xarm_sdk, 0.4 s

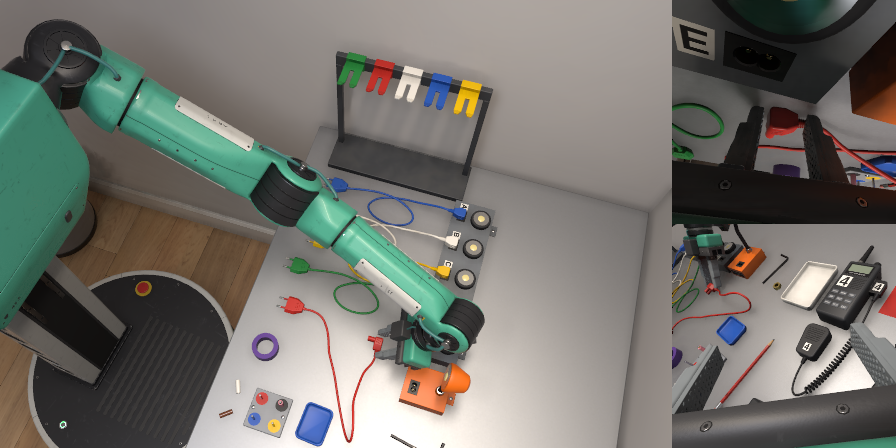R 611 -287 165, 45 76 -47, 74 -61 -27, 110. L 655 168 21, -56 -14 -82, 24 -97 0, 35. Camera 736 -194 1257, -19 41 -89, 92 39 -2
right.set_servo_cartesian([611.0, -287.2, 165.3, -150.5, -57.3, 25.1])
right.set_gripper_position(850)
left.set_servo_cartesian([654.8, 167.7, 21.2, -180.0, 35.0, 14.0])
left.set_gripper_position(269)

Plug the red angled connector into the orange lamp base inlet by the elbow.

right.set_servo_cartesian([611.1, -287.2, 165.3, -150.6, -57.3, 25.2])
left.set_servo_cartesian([654.8, 168.2, 23.8, -180.0, 35.0, 14.0])
left.set_gripper_position(0)
